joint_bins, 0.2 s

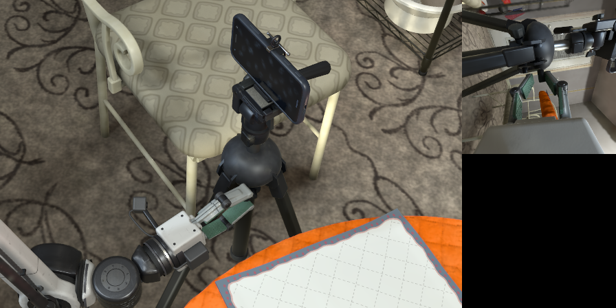R joints -8 52 161 100 38 -11, 782 261 775, 70 71 11, -12 -4 99, 25. Torso joints 89. Base. Camera 802 -435 1845, -4 59 -81, 99 15 6

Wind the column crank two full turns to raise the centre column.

128 129 135 118 127 141 45 128 128 128 128
